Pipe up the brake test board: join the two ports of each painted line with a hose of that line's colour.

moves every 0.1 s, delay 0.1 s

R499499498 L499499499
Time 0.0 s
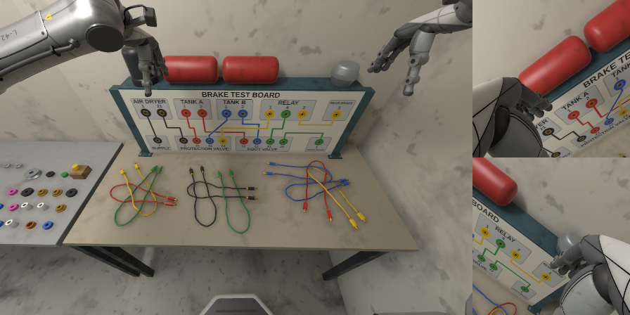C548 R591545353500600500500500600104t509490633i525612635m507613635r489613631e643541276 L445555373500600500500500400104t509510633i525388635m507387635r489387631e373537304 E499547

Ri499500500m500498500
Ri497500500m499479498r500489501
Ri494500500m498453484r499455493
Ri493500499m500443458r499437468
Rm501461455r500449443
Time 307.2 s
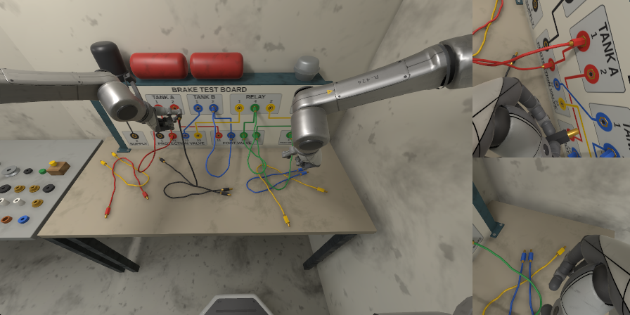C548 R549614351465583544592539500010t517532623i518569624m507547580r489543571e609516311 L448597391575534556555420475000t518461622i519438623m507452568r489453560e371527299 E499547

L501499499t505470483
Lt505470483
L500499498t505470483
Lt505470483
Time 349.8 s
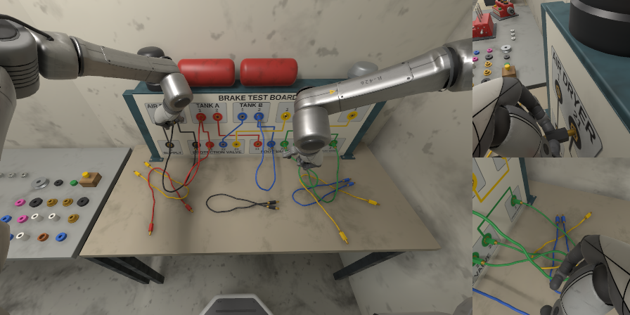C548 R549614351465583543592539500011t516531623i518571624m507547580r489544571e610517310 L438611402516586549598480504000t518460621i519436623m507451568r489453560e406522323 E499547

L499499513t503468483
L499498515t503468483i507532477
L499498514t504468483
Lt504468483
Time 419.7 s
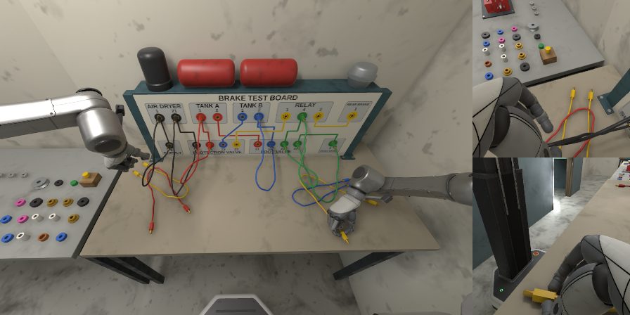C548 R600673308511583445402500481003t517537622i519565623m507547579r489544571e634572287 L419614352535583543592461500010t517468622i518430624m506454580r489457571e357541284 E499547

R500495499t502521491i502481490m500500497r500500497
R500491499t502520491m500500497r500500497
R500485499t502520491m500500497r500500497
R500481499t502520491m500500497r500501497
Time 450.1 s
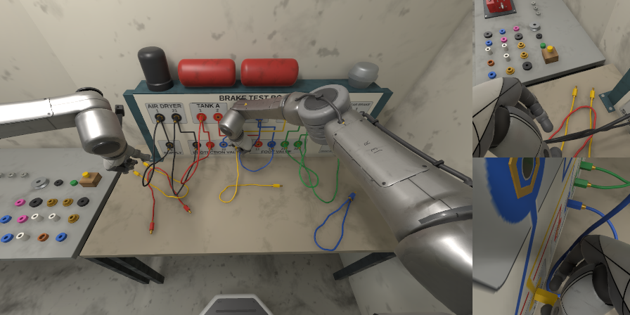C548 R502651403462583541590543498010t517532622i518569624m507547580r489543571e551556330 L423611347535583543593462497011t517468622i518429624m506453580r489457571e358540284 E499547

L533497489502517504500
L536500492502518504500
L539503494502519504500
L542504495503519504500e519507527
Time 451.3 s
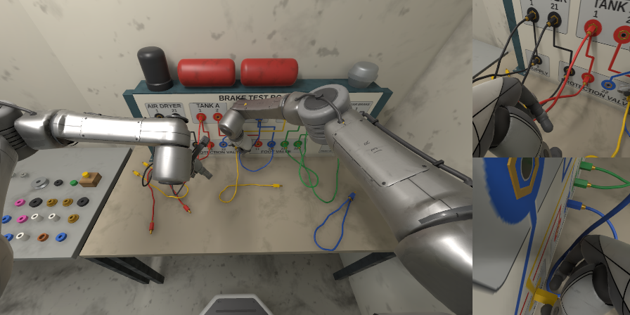C548 R502650403462583541590543498010t517532622i518570624m507547580r489543571e551556330 L476620342548585522568480430011t517468622i518429624m506453580r489457571e385553314 E499547

L552518507505518501500e535513519
L551519508505517501500
L550520509505517500500
L549522510505518499500
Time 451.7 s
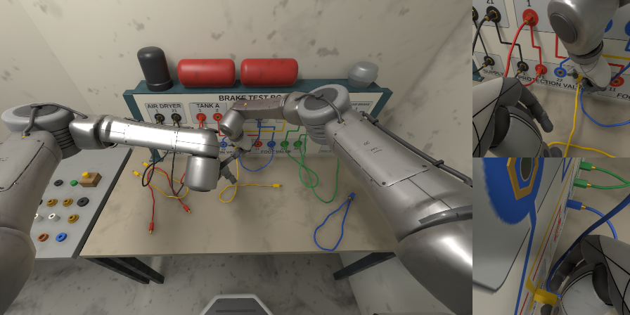C548 R502651403462583541590543498010t517532622i518569624m507547580r489543571e550556330 L500629346552584515546487412011t517468622i518429624m506453580r489457571e404561323 E499547

L548524511505518499500
L546526513505518499500
L543528514506518499500
L539528514506519498500
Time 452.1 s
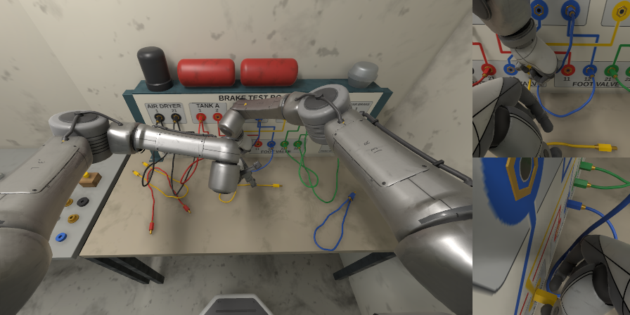C548 R502650403462583541590543498010t517532622i518569624m507547580r489543571e550556330 L518639349555583507525492403011t517469622i518429624m506453580r489457571e414566325 E499547

L535529515505519498500
L531531516505518497500
Ri500500499 L526535518504514497500
L521539520502508498500
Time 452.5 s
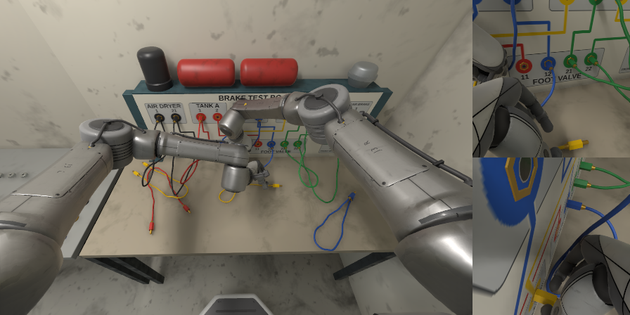C548 R502650403461583541590543498010t517532622i518569624m507547580r489543571e550556330 L533652355558582498498499400011t517469622i518429624m506453580r489457571e423572326 E499547

L514535519501503499500
L506527514
L500516508
Ri499500501
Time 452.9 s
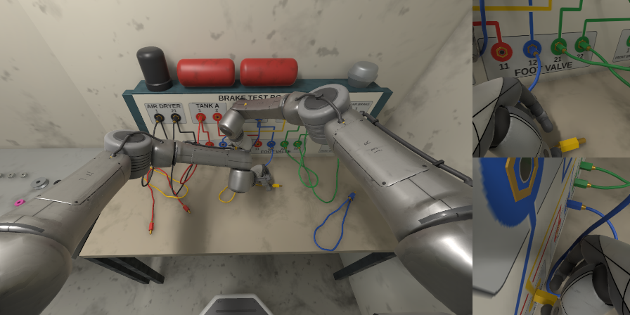C548 R502651403461583541590543498010t517532622i518569623m507547580r489543571e550556330 L538665362558581495493500400011t517469622i518429624m506453580r489457571e433581324 E499547

hold
hold
L500500500500500500500
hold
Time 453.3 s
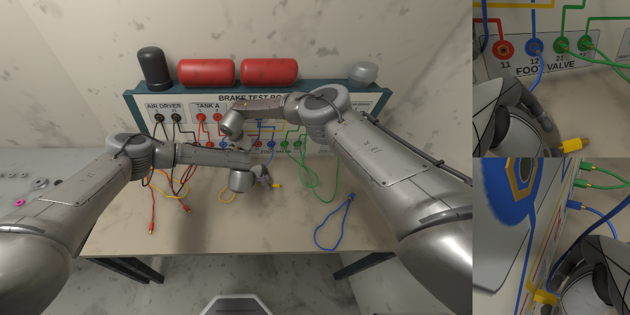C548 R502650403461583541590543498010t517532622i518569624m507547580r489543571e550556330 L538665362559581496493500400011t517469622i518429624m506453580r489457571e433581324 E499547

L503502499
L511507498
L517513498501499500500
L515515498
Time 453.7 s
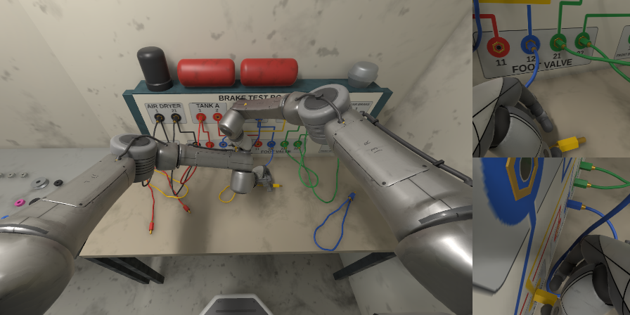C548 R502650403462583541590543498010t517532622i518569624m507547580r489543571e551556330 L542669362559581496493500400011t517469622i518429624m506453580r489457571e437584324 E499547

L509514498
L504512498500500500500e511505498
L500508499
L499504499
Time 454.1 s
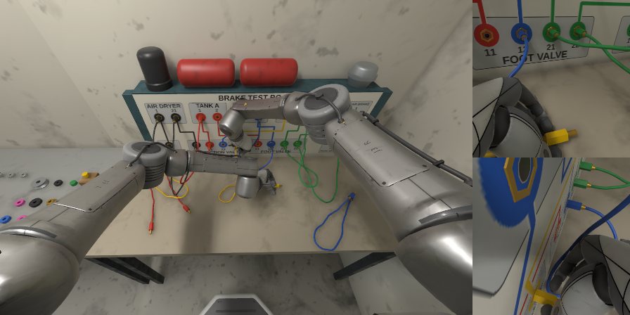C548 R502650403461583541590543498010t517532622i518569624m507547580r489543571e550556330 L544673362559581496494500400011t517468622i518430623m506453580r489457571e441587323 E499547

R500499499i500500499
Lt500499501i500502500
Lt500496501i500504501
hold
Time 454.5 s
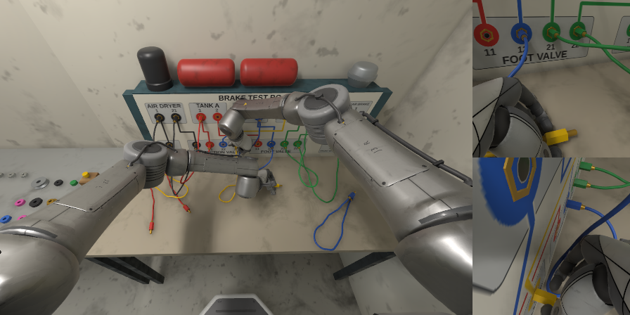C548 R502650404461583541590543498010t517532622i518569623m507547580r489543571e550556330 L544673362559581496494500400010t517468621i518430623m506453580r489457571e441587323 E499547

Li500505500
Lt501496500i500505500
Li500502500
Ri500500501 Lt500495499i500505498m500499499
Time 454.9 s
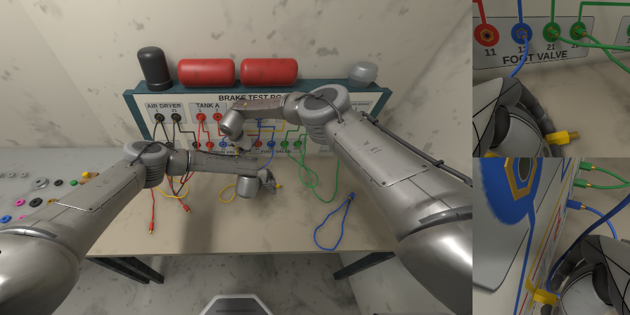C548 R502650403461583541590543498010t517532622i518569623m507547580r489543571e550556330 L544673362559581497494500400004t517464622i519434624m506454580r489457571e441587323 E499547

Lt501488496i502513494m500500497r500500497
Lt502481492i504519489m501500496
Lt502481493m500500497r500500497
L500501499t502481493i504518491m500500497r500500497
L499497499t501481494m500500497r500500497
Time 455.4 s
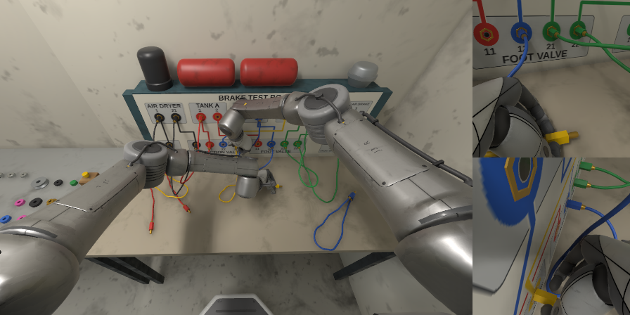C548 R502650403461583541590543498010t517532622i518570624m507547580r489543571e550556330 L544673362559581496494500400002t518463621i519437622m507453576r489457568e441587323 E499547

Ri500499500 L499492499t501481493m500500497r500500497
L500485499t501482493i503517491m500500497r500499497
L501479498t501485494i503514493m500500497r500499497
L500476499t501490496i499508496m500500497r500499497
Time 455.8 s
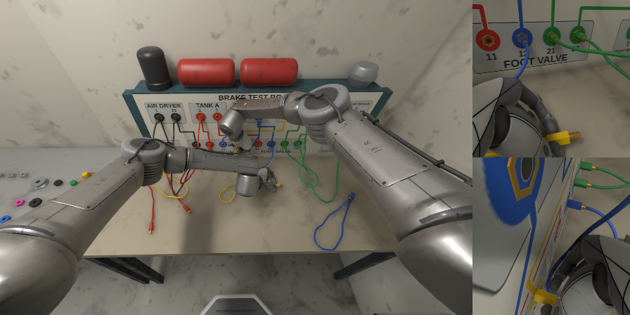C548 R502650403461583541590543498010t517532622i518569624m507547580r489543571e550556330 L544669362559581496494500400000t518462622i526439622m507453572r489456564e440585323 E499547

L499479499t500492497i494505498m500500497
L500487499t501492497i498505498m500499498r500499498
Ri499500499 Lt501492497
Lt501491497i501508497m500498499r500498499
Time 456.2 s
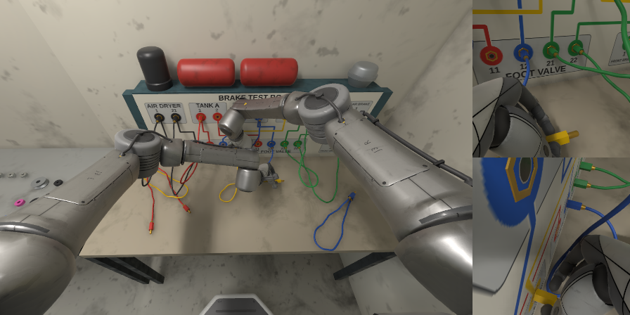C548 R502650403461583541590543498010t517532622i518569624m507547580r489543571e550556330 L544663362559581497494500400001t518462622i519437623m507453568r489455561e438580325 E499547

hold
hold
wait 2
L499500499
hold
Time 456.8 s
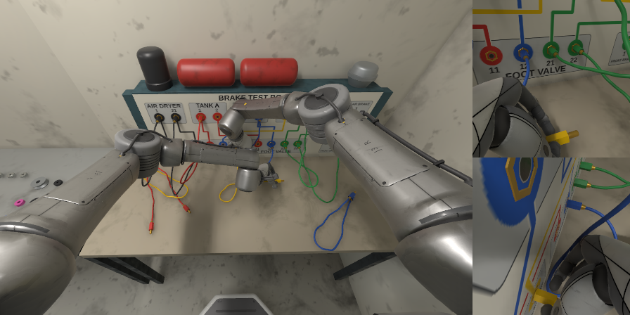C548 R502650403461583541590543498010t517532622i518569623m507547580r489543571e550556330 L544663362559581497494500400002t518462622i519437623m507451568r489453560e438580325 E499547

Ri499500500
hold
L500499498
L498496491500498500500
R500498498 L495493482500495500500
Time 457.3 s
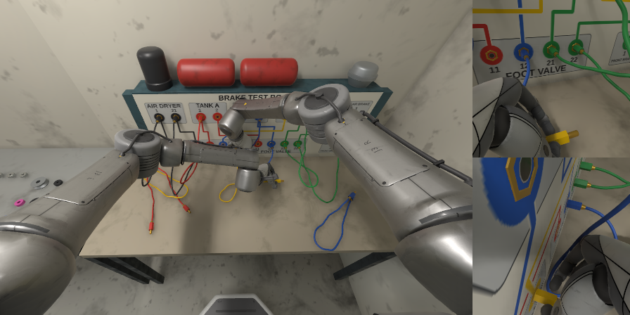C548 R502650403461583541590543498010t517532622i518569623m507547580r489543571e550556330 L544663361559581497495500400002t518462622i519437623m507451568r489453560e438580325 E499547

R503492494 L491488469500492500500
R507483488i499501501 L488484459500490500500t501489496i502510495e487507496
R506470481 L488482454500488500500t501487495i502513494e503484506
R501459475 L488482453500488500500t502485494i503515493e518468512
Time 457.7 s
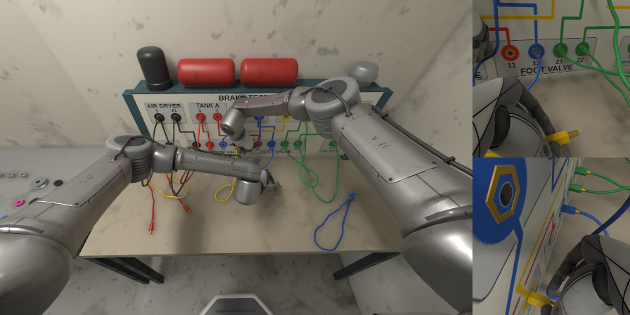C548 R504644399461582541590543498010t517532622i518570624m507547580r489543571e556549331 L539657347559581505509500400001t518462622i519437623m507451568r489453560e434580325 E499547

R498453472500500501500i500499499 L488482453500488501500t502483493i503516492e521473510
R498451471 L487482454500488501500t502480491i504518490e516491503
R498452471499500502500 L489486461500490501500t502479491i504520489e511502500
R499452471499500503500 L492490471500492501500t502479491
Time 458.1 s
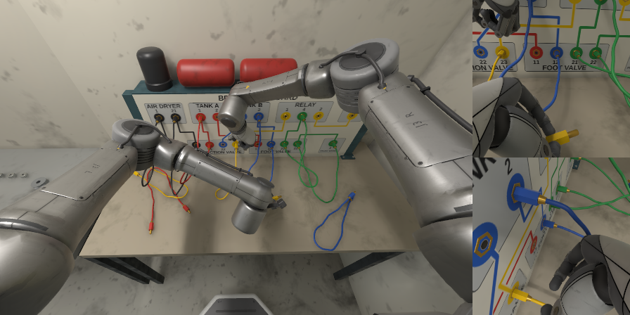C548 R502625388460581542589545498010t517532622i518569623m507547580r489543571e563532330 L533650330557581515525500403001t518462622i519438623m507451568r489453560e439575327 E499547

R501452471499500504500 L496494484t502479491
R504452472499500504500 L499497493t502479491
R507453471499500504500e523467488 Lt502483493i503516491
R510453471500500504500e525468486 L500500499t501489496i501510495m500500499
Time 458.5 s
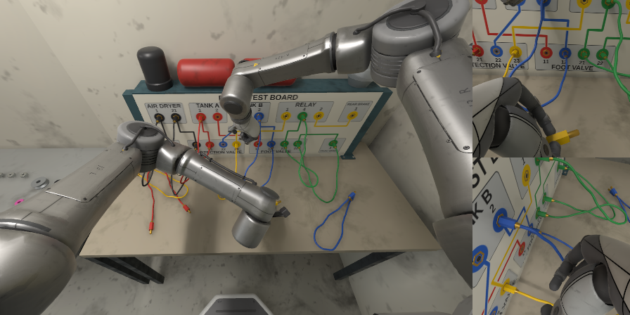C548 R503608378456579542587549498010t517532622i518569623m507547580r489543571e570521327 L532649326556581517528501404001t518461622i519438623m507451568r489453560e441575327 E499547

R513454470500500505500e530470483 Lt501490497i501509496
R517456471499500505500 Lt501490497
R522458472499500506500 Lt501490496m500500501
R528461473500500506500
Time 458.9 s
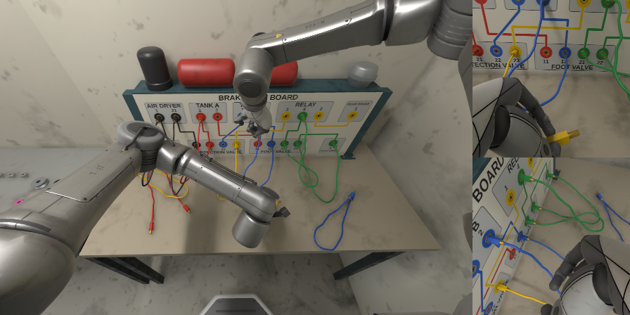C548 R511588365450575542583556498010t517532622i518569623m507547580r489543571e587505317 L532649326556581517528501404001t518462623i519438624m507451567r489453560e441575327 E499547

R534465474500500507500
R539469476500500507500
R545475479500500508500
R548482482500500509500e558505458
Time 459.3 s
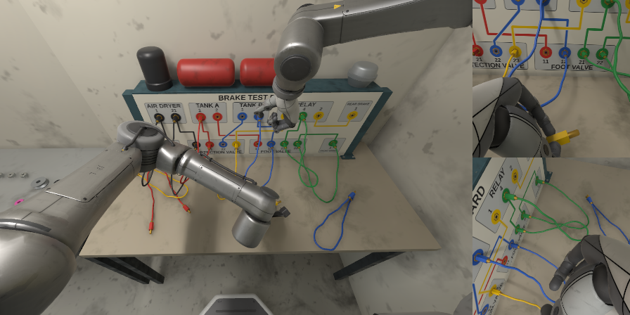C548 R523576356444570543578563498010t517532622i518569623m507547580r489543571e602501307 L532649326556581517528501404001t518462623i519438624m507451568r489453560e441575327 E499547

R552490486500500511500e560512452
R553497490501500512500e557519449
R544502494501500511500
R529503497501499508500
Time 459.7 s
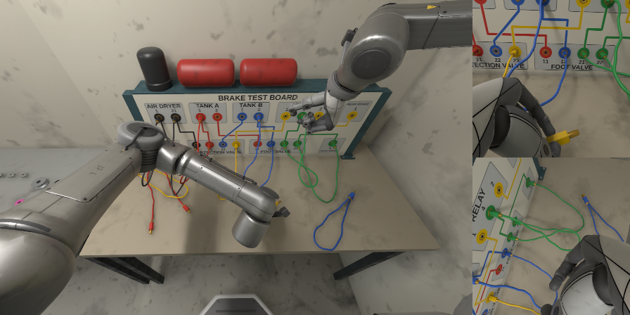C548 R546573351432559544565576499010t517532622i518569623m507547580r489543571e630507283 L532649327556581517528501404001t518462623i519438624m507451568r489453560e440575327 E499547

R512501499500500505500
R502500499
R498499499500500500500
hold
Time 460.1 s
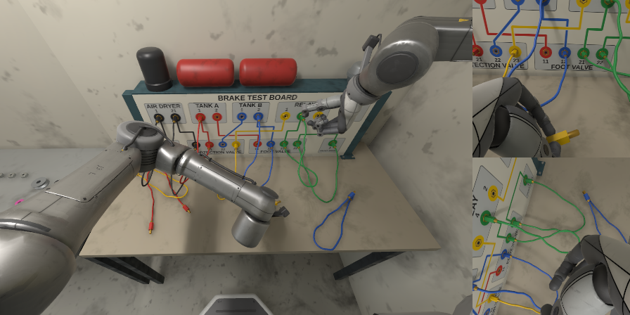C548 R549574351429555544562579499010t517532622i518569623m507547580r489543571e634509278 L532649327556581517528500404001t518462623i519438624m507451568r489453560e440575327 E499547

hold
hold
hold
hold
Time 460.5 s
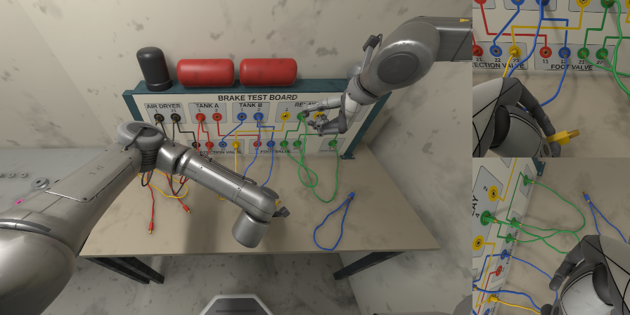C548 R549574351429556544562579500010t517532622i518569623m507547580r489543571e634510278 L532649327556581517528501404001t518462623i519438624m507451568r489453560e440575327 E499547

B500493500
B501480500
B501465500
B501455499
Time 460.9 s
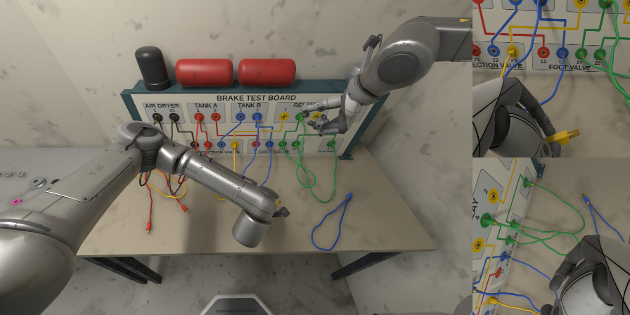C548 R550573351430556544562578500010t517532622i518569623m507547580r489543571e637510278 L533649327556581517528500404001t518462623i519438624m507451568r489453560e443575327 E499547

B501452499
L502499498500499500500 B501456499
L497499499 B500466500
B500481500
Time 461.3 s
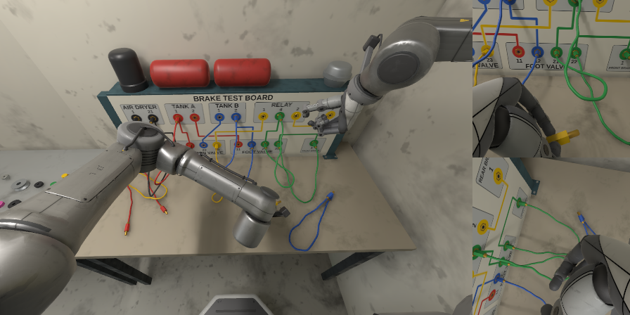C548 R549574351429555544561579500010t517532622i518569623m507547580r489543571e631509278 L531649326555581517529500404001t518462623i519438624m507451568r489453560e437576327 E499547

L493498499
hold
hold
hold
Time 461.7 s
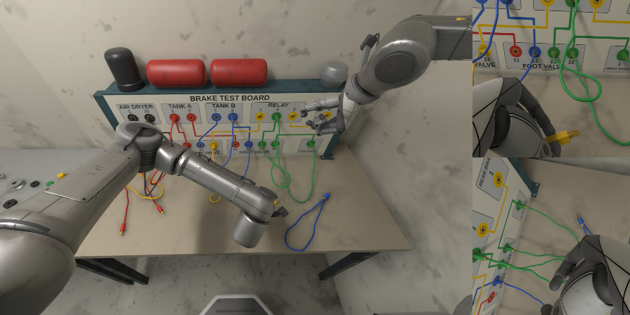C548 R549573351430556544562578500010t517532622i518569623m507547580r489543571e634509279 L532649327556581517529500404001t518462623i519438624m507451568r489453560e440576327 E499547

hold
hold
hold
hold
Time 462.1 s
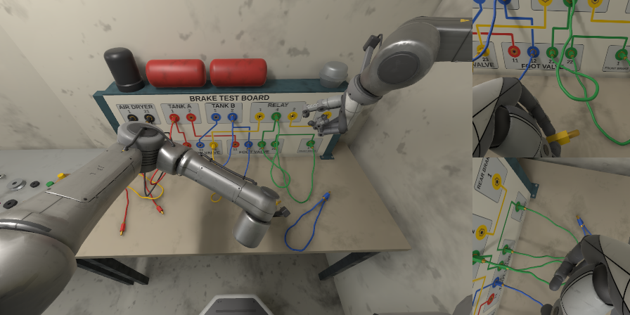C548 R549574351429555544562579500010t517532622i518569623m507547580r489543571e634510278 L532649327556581517529500404001t518462623i519438624m507451568r489453560e440576327 E499547

hold
hold
hold
L500490507
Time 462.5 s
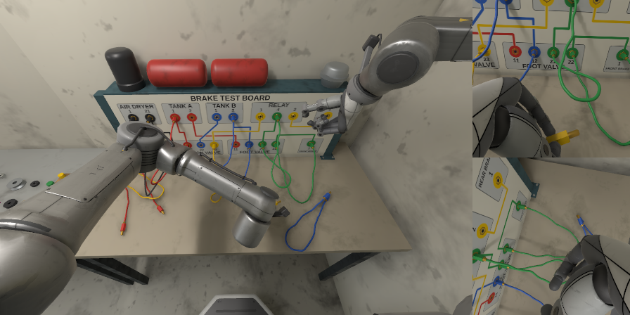C548 R549574351430556544562579500010t517532622i518569623m507547580r489543571e634509278 L532649327556581517529500404001t518462623i519438624m507451568r489453560e440576327 E499547

L499481515500499500500
L497473522497495500500
L497470525494491501500
L497469523492487501500
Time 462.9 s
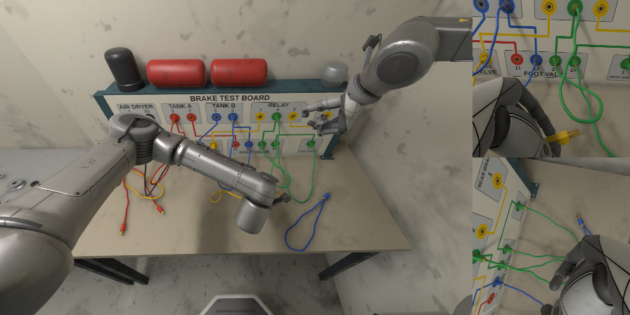C548 R549574351429556544562579500010t517532622i518569623m507547580r489543571e634509278 L532641334555582517533498406001t518462623i519438624m507451568r489453560e438570329 E499547

L498471521490484500500
L498473519489483499500t501490496
L497474519490483499500t501488495i502511494
L496475519490483498500t501486494i502513493
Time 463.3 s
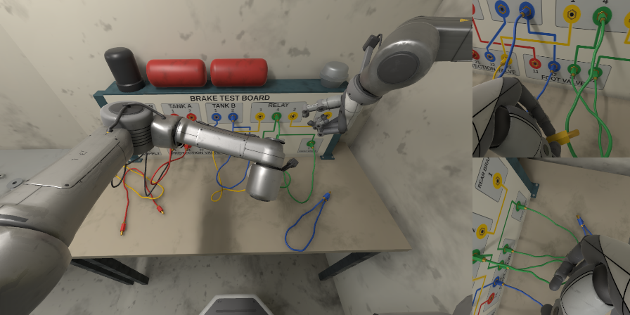C548 R549574351429556544562579500010t517532622i518569623m507547580r489543571e634509278 L531629344551585517555484418001t518462623i519438624m507451568r489453560e438562330 E499547

L496476519490483497500t501484493i503515492
L496477519490483497500t502482492i504517490
L496478519491483496500t502480491i504519489
L496479520491483495500t502479490i504519488
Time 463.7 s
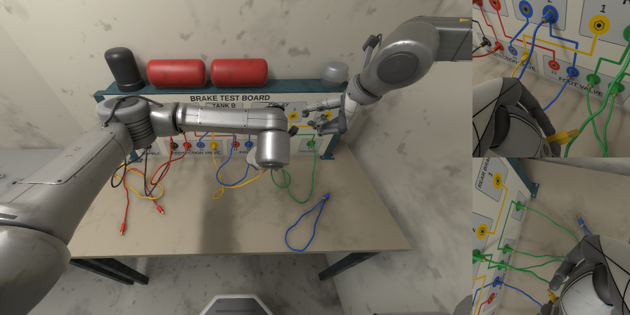C548 R549574351430556544562579500010t517532622i518569623m507547580r489543571e634509278 L530620351550585517571472435001t518462622i519438624m507451568r489453560e439560331 E499547

L496480521491483495500t502479490
L495482522492483494500t502479490
L495484523493483493500t502479491
L495487524493483493500t502479491
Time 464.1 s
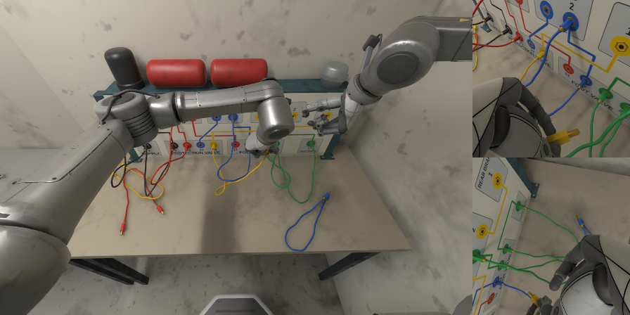C548 R549574351430556544562579500010t517532622i518569623m507547580r489543571e634509278 L529613360552583519581459458001t518461622i520438623m507451568r489453560e439558331 E499547

L495488525493483492500t502479491
L496490526494483491500t502479490
L495492528495482491500t502479490e505507499
L496495530495483491500t502479490
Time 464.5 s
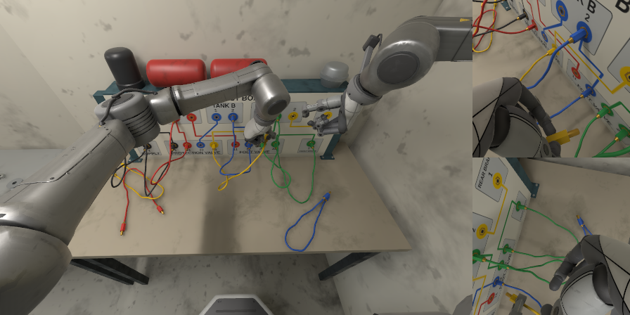C548 R549574351430556544562579500010t517532622i518569623m507547580r489543571e634509278 L527608373556579525582445487001t518461622i520438624m507451568r489453560e440560331 E499547

L496498532496484491500t502479491
L496502539498487492500t502479491
L496505543499491495500t502479491
L497506538500495497500t502479490
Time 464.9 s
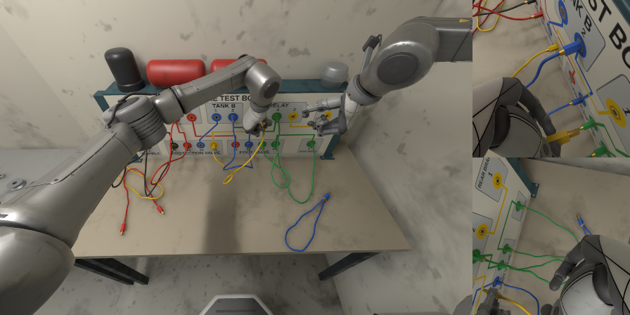C548 R549574351430556544562579500010t517532622i518569623m507547580r489543571e634509278 L527608387559575531578437504001t518461622i520438624m507451568r489453560e443561330 E499547

L498505528t502479490
L499502514t502479490
Lt502479490
Lt502479490
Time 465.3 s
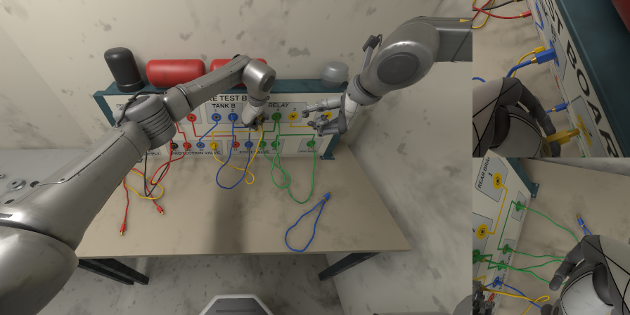C548 R549574351429556544562579500010t517532622i518569623m507547580r489543571e634509278 L526611397559574532576436507001t518461622i520438624m507451568r489453560e449560330 E499547

Lt502479490
L499499499t502479490
Lt502479490
Lt503479490
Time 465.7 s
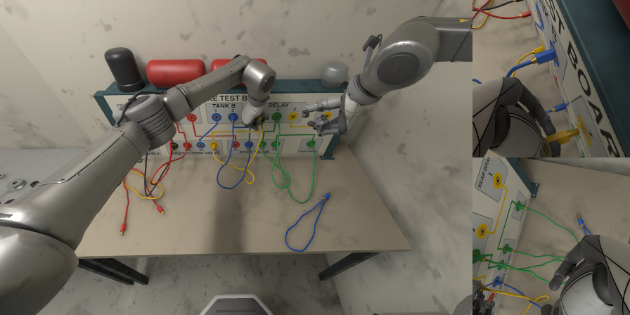C548 R549574351429556544562579500010t517532622i518569623m507547580r489543571e634509278 L527611398559574533576436506001t518461622i520438624m507451568r489453560e449560330 E499547

Lt503479490
Lt503479490
Lt503479490
L499499499t503479490
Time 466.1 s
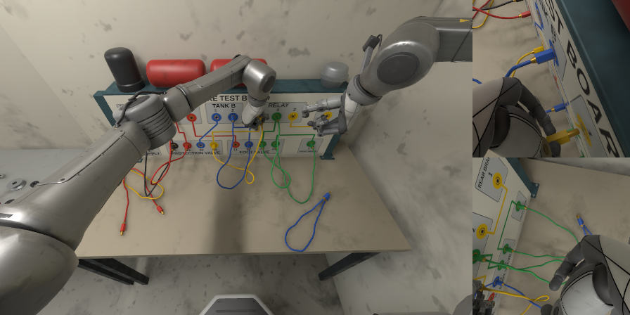C548 R549574351429556544562579500010t517532622i518569623m507547580r489543571e634509278 L527611398559574533576436506001t518461622i520438624m507451568r489453560e449560330 E499547

L500500501501499500500t503479490
L500500502502498500500t503479491
L500499502t503479491
L499499502t503479490
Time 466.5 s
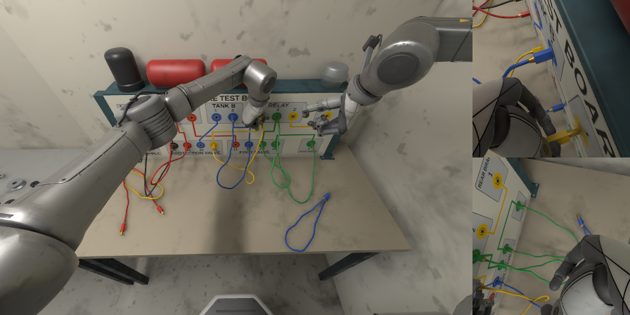C548 R549574351429556544562579500010t517532622i518569623m507547580r489543571e634509278 L527611399559573535576436506000t518461622i520438624m507451568r489453560e450560330 E499547

L498499502t503479490
L498499502
L499498503
L499498503
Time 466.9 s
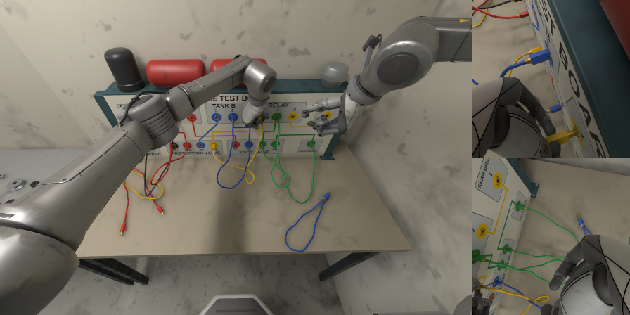C548 R549574351429556544562579500010t517532622i518569623m507547580r489543571e634509278 L527611400559573535576436506000t518461622i520438624m507451568r489453560e451559330 E499547

hold
hold
L498498501505496501500
L498498502508493501500t504471484i505527481
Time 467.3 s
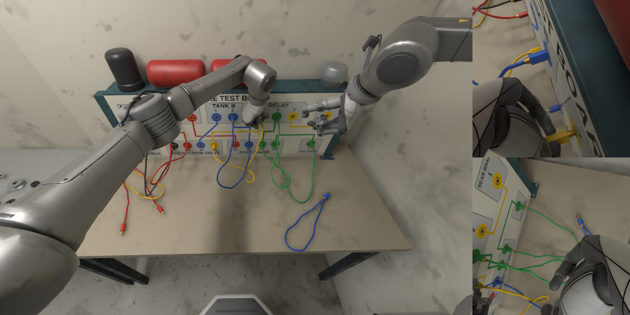C548 R549574351429556544562579500010t517532622i518569623m507547580r489543571e634510278 L527611401558573538577436506000t518461622i520438624m507451568r489453560e451559330 E499547

L497498506507495501500t505467481i506530477
L496497511t506466480i507531476
L497497515t505466480
L496497516t505466480
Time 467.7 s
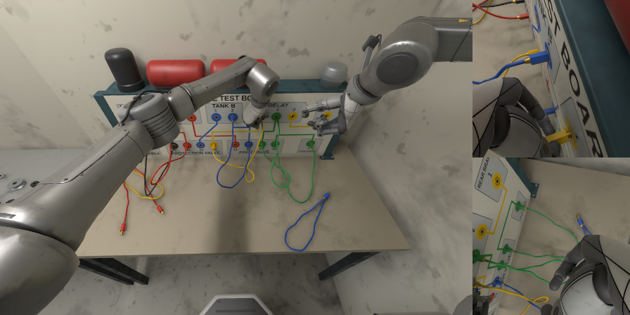C548 R549574351429556544562579500010t517532622i518569623m507547580r489543571e634510279 L527611404555571543577436506000t518460622i519437623m507451568r489453560e452559331 E499547

L496498515t505466480
L496499512t504467481i508533476
L496499505t504467481
L496499499t503475487i506527484
